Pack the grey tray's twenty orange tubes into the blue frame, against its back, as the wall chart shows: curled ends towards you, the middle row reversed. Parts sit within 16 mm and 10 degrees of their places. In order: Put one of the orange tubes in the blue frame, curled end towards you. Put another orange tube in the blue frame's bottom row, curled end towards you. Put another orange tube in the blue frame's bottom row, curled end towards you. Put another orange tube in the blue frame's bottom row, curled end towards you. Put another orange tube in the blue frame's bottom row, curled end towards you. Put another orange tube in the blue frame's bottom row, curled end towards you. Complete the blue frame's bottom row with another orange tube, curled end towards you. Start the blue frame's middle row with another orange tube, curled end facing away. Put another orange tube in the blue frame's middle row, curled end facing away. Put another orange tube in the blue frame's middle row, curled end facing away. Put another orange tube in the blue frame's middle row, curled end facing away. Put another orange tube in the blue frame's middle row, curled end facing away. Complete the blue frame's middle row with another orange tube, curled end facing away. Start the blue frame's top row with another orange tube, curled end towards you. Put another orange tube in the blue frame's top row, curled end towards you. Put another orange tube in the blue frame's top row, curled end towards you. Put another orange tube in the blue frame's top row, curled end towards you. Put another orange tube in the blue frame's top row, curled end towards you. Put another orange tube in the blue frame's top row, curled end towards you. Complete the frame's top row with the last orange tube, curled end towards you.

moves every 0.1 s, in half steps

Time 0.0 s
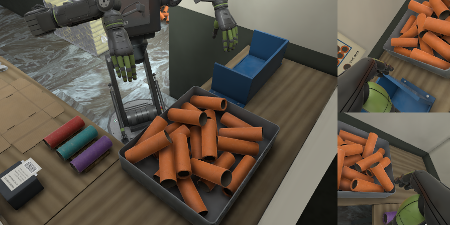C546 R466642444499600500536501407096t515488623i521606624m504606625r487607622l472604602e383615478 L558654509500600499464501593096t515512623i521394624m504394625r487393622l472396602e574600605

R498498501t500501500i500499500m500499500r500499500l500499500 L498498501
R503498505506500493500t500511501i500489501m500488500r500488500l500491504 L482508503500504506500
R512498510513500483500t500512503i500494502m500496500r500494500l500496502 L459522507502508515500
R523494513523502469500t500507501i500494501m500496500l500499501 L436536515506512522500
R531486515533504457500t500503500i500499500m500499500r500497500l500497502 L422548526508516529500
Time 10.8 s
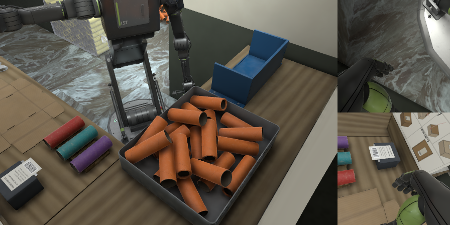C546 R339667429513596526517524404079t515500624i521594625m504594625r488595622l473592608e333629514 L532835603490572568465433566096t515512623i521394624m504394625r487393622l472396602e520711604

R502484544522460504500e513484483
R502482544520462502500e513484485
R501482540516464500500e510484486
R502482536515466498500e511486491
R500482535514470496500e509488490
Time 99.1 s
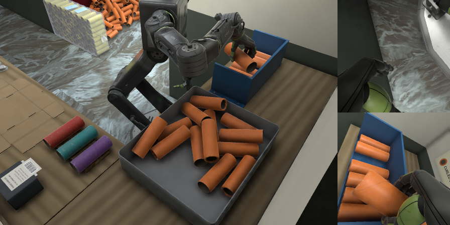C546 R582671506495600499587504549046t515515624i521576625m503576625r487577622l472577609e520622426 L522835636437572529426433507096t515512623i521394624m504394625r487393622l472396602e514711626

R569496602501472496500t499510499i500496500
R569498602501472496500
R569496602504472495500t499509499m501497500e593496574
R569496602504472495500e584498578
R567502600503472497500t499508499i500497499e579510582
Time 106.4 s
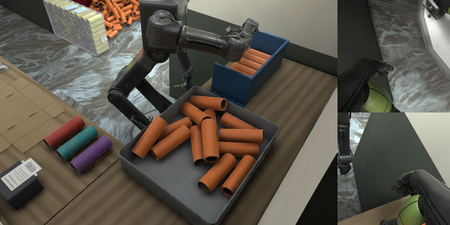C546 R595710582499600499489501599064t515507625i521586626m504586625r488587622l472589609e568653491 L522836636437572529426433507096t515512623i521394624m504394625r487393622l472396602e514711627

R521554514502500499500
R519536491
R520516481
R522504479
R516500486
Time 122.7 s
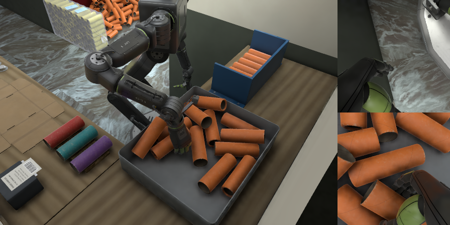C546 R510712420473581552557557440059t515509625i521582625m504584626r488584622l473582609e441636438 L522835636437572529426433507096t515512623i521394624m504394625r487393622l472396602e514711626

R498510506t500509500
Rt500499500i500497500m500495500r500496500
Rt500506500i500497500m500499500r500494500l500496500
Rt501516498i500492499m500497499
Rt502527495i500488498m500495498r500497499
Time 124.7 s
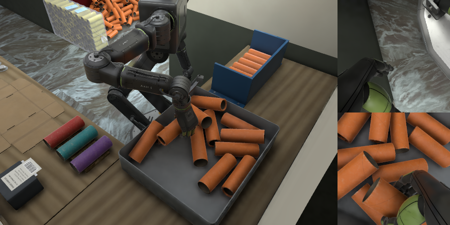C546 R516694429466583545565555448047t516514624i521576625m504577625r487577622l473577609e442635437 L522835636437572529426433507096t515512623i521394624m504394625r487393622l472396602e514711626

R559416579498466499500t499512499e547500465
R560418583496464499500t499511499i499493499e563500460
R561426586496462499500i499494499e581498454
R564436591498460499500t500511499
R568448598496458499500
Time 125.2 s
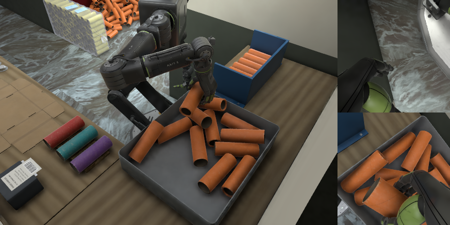C546 R531674451454585527580553472047t515514624i520576625m504576625r487577622l473577609e462635426 L522835636437572529426433507096t515512623i521394624m504394625r487393622l472396602e515711626

R571460603497456497500
R574474606497454497500t499511499
R574484606497454497500
R574492608497452495500
R572496607497452495500e651480524
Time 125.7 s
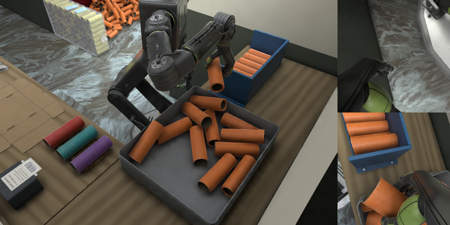C546 R550667478450587501586550507047t515514624i520576625m504576625r487577622l473577609e503630421 L522835636437572529426433507096t515512623i521394624m504394625r487393622l472396602e515711626

R572498607499454496500e646480541
R571498609500454494500e640486556
R569498609500452494500e631492568
R568498604500452494500e616490576
R569500602500452492500e601492583
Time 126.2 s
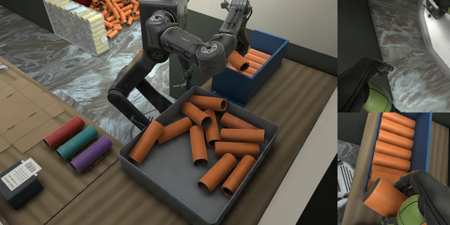C546 R569667507458588479577547544047t515514624i520576625m504576625r487577622l473577609e540626437 L522835636437572529426433507096t515512623i521394624m504394625r487393622l472396602e514711626

R568502604500454492500
R565510601500454492500
R559526587502460492500
R539560554502474494500
R517582521501488496500
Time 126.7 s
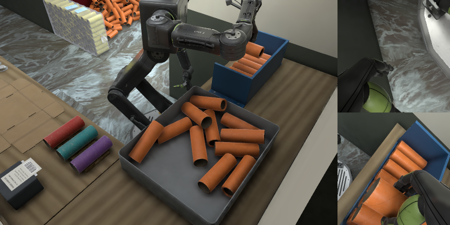C546 R586675531474590466557543570047t515514624i520576625m504576625r487577622l473577609e559629459 L522835636437572529426433507096t515512623i521394624m504394625r487393622l472396602e514711627

R504570501
R499546496
R499522496
R499504498500500500500
hold
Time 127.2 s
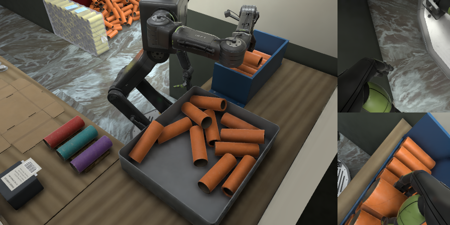C546 R586686531475591466556542571047t515514624i520576625m504576625r487577622l473577609e559636458 L522835636437572529426433507096t515512623i521394624m504394625r487393622l472396602e514711627

hold
hold
hold
R497498497e499492498
R497498495
hold
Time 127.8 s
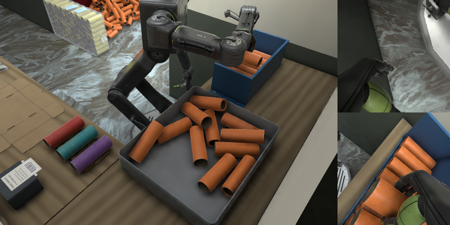C546 R586686531475591466556542571047t515514624i520576625m504576625r487577622l473577609e559635458 L522835636437572529426433507096t515512623i521394624m504394625r487393622l472396602e514711627

hold
hold
R504516495t499506500i500497500m500499500r500499500
R508536488499498498500t501500500i500499500m500499500r500499500l500500499
R511550484t500498500i500502500m500502500r500502500l500502500
R509554484499500498500
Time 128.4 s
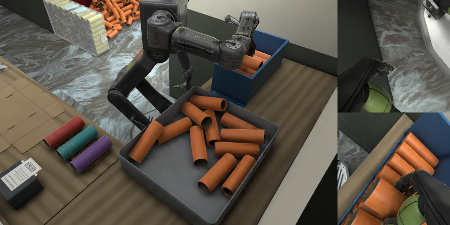C546 R588693529476591465556542571050t515512624i520577625m504577626r487577622l473577609e558638457 L522835636437572529426433507096t515512623i521394624m504394625r487393622l472396602e514711627

R507550483
R504544485
R499534487
R497522489t500495500i500507500m500507500r500507500l500507500
R498512493t500493500i500510500m500508500r500508500l501508501
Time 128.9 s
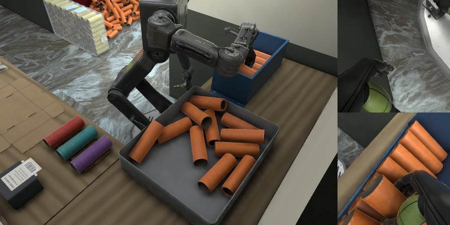C546 R589703526477591465557542571053t515510624i520577625m504579625r487580622l473581609e557644455 L522835636437572529426433507096t515512623i521394624m504394625r487393622l472396602e514711627

Ri500513500
Rt500498500i501514500m500507500l500502500
Ri501514500m500506500l499501499
Ri501513500m499505500l499502499
Ri501512500l499503499
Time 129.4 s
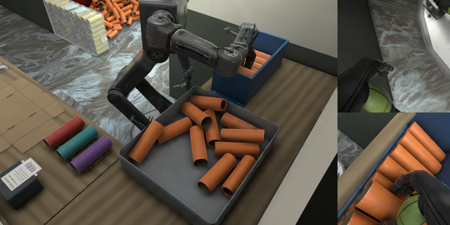C546 R590703526478591466557540572066t515506624i521585625m504588625r487587622l473585610e556644455 L522835636437572529426433507096t515512623i521394624m504394625r487393622l472396602e514711627

Rt500501500i501511500l500503499
R494514492t500502500m500499500
Ri500504500m500498500
Ri500498500
R495508495i499493500m501498501
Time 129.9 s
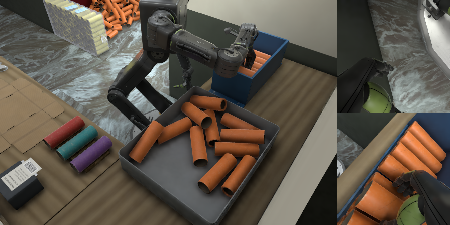C546 R589703526477591466557541571070t515506624i521594625m504588624r487587622l474585610e556644455 L522835636437572529426433507096t515512623i521394624m504394625r487393622l472396602e514711627

R494504492i500492500
R489492487t500502500m501498502
R486478484t500503500i500495501m500498502
R485462487i500498501
R484444489500494500500t500492500i500507500m500508499r500508500l499507498e494466486
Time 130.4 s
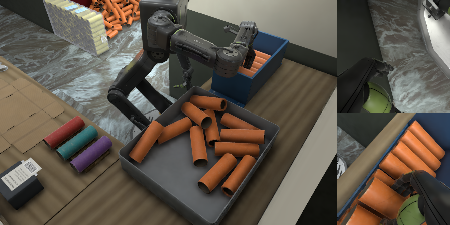C546 R587699523476591465557542571062t515509624i521586626m504586626r487587622l474585610e555642453 L522835636437572529426433507096t515512623i521394624m504394625r487393622l472396602e514711627

R477424477504476501500t500491500i500508500e481458472
R465410461508458502500m500507499l499508497
R455408446512444503500l499506498
R450416434513436504500i500501500
R447434429513430506500
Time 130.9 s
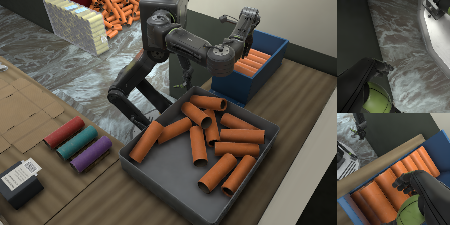C546 R579677512490593466522536591079t515500624i521594626m504594625r487594622l473594607e545633441 L522835636437572529426433507096t515512623i521394624m504394625r487393622l472396602e515711626

R446458427510426507500
R446480427509426511500
R446492427509426513500
R448498425508426515500
R448500425506426516500e466504480
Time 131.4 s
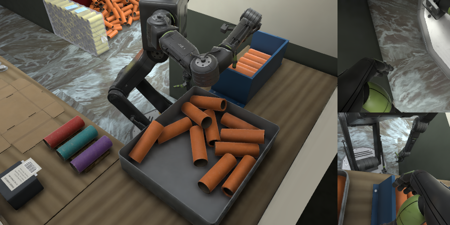C546 R565671492503596473456526586080t515500624i521594626m504594625r487595622l472595607e531636431 L522835636437572529426433507096t515512623i521394624m504394625r487393622l472396602e515711626

R448500427502428515500e468496483
R448500427500426515500e465482484
R450506428498428516500e466468486
R450514428495428517500e464468486
R447522429495428517500e460464487
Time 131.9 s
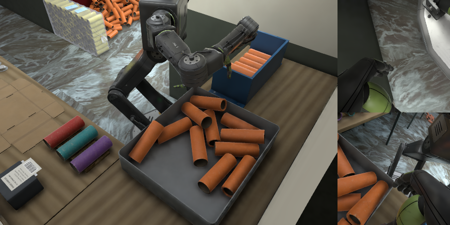C546 R551673472507597477409515538080t515500624i521594626m504594625r487595622l472595607e521631426 L522835636437572529426433507096t515512623i521394624m504394625r487393622l472396602e514711626

R449530430494428515500e454454487
R449540430490428514500e453458489
R449546430489430511500e451472490
R452546435489436509500e447486489
R460540443490444507500e449500490
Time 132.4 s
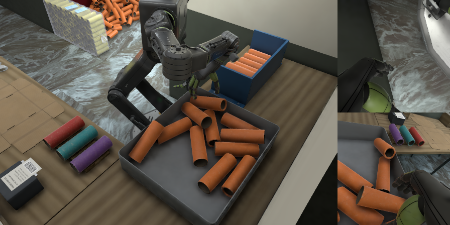C546 R538684453511596476404505473080t515500624i521594626m504594625r487595622l472595607e507622422 L522835636437572529426433507096t515512623i521394624m504394625r487393622l472396602e514711626

R470532458490458506500e459506491
R480520474493474504500e473506494
R493508490495488503500
hold
hold
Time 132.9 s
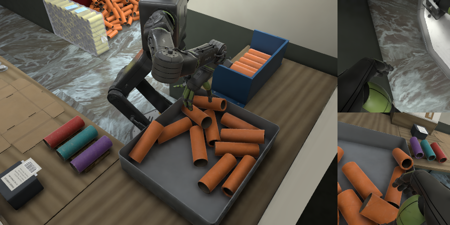C546 R533688446514595474412500452080t515500624i521594626m504594625r487595622l472595607e501624421 L522835636437572529426433507096t515512623i521394624m504394625r487393622l472396602e514711627

R502498501500500500500
R500500500
R501512496
R503530490t500503500i500498500m500497500r500498500l500498501
R505548489t500505500i500496500m500495500r500496500l500496502
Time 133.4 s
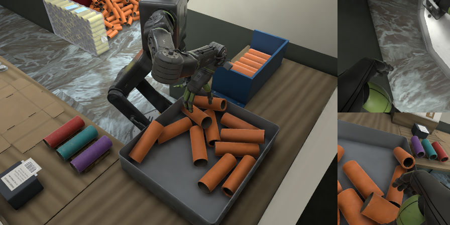C546 R533692445514596474412500452079t515500624i521594626m504594625r487594622l472595607e501625421 L522835636437572529426433507096t515512623i521394624m504394625r487393622l472396602e514711627

R507560491i500496500r500496500
R507556491t500504500i500499500m500499500r500497500
R504542493t500502500i500499500m500499500r500499500l500497501
R504530495t500512500i500489500m500488500r500488500l500487501
R503522497t500512500
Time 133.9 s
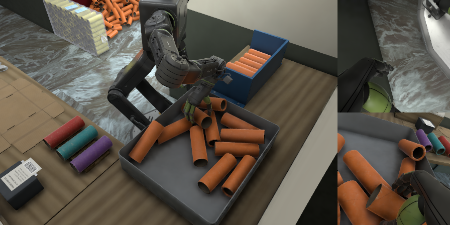C546 R534705443514596474412499452065t515507624i521588626m504587625r488589621l472587610e505628421 L522835636437572529426433507096t515512623i521394624m504394625r487393622l472396602e514711627

R502516499i500489500m500489500r500488500l500496500
R504516499t499496500m500499500r499495501l500499499
Rt500504500i500497500m500499500r499491501l500498500
Rt500516498i500493499m500496499
Rt501526495i499489498m500494498l500498500
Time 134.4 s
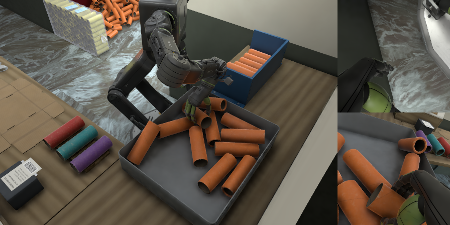C546 R534706443512596474412498452051t515512624i521578626m504579625r489577620l472578609e506629421 L522835636437572529426433507096t515512623i521394624m504394625r487393622l472396602e514711627

Rt501527495i499488498m500494498r499498501
Rt502528495i499486498m500492499l500497500
R503508497m500492499
R503490497t502526495i500487498e494490500
R507464496t501524495i500488498m500493498r499499502
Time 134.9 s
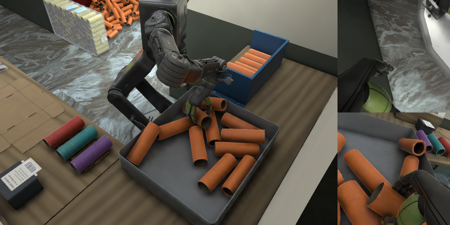C546 R535704442513596474412499452049t515514624i521578625m504578625r488578621l472575609e505628421 L522835636437572529426433507096t515512623i521394624m504394625r487393622l472396602e514711627

R510428501501504496500t501521496i500489498
R511402511502510499500t500519497i500490499m500494499r500498500
R512390518502514499500t500517498r500497499e494456507
R514386523503516497500i500490499e502426515
R519386530503520497500t500516498e510410524
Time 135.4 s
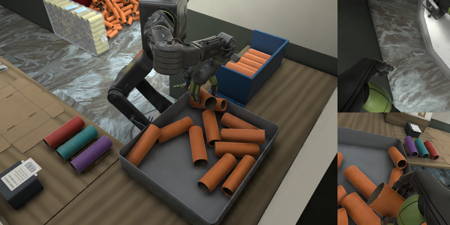C546 R538677446513596475407503462049t515514625i521578626m504578626r488578621l472575609e502617422 L522835636437572529426433507096t515512623i521394624m504394625r487393622l472396602e514711626

R522386539505528497500i500491499r500498500e516406532
R531400559508542494500m500495499e531414538
R543422576509556490500e544428542
R550450587510566488500e554444544
R553474594508570488500e553458540
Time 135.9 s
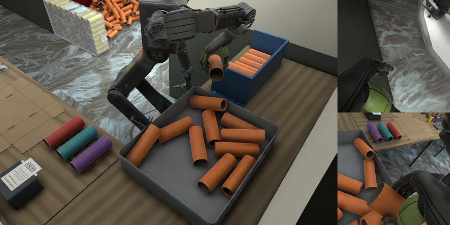C546 R549657464509597476401512510050t515514625i521578626m504578626r488578621l472575609e511596433 L522835636437572529426433507096t515512623i521394624m504394625r487393622l472396602e514711626

R554490596506570485500e553476534
R554496596504572485500e550500520
R553498594502572484500e548512515
R553500594500572484500e545510517
R552500596499572483500e543498525
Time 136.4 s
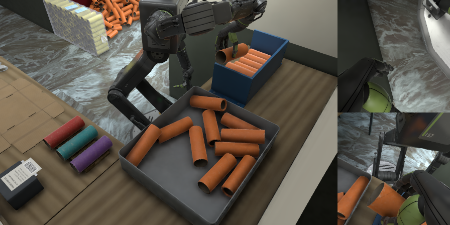C546 R563656490506595470432525569050t515514625i521578626m504578626r488578621l472575609e525594440 L522835636437572529426433507096t515512623i521394624m504394625r487393622l472396602e514711627

R554498596496572484500e543492531
R554498596494572486500
R553500598492572485500
R553500598491572487500e544468566
R554500596491572489500e543470575
